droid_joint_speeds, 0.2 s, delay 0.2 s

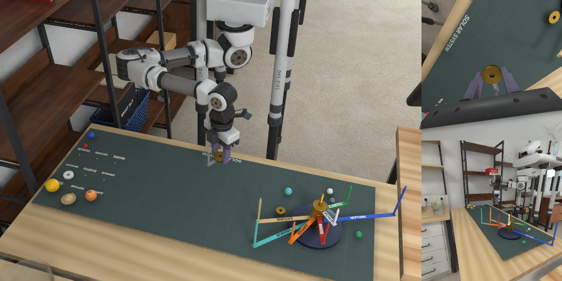R joints 56 93 -81 130 -82 96 -72, 597 56 157, 0 -1 -100, 55 83 -1, 41. Torso joints 641. Base. Camera 1542 305 1086, -72 -21 -66, -29 96 0

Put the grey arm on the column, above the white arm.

[-0.87, 0.13, -0.04, -0.59, 0.06, 0.01, -0.12, 0.72, 0.000, 0.000, 0.000, 0.00]
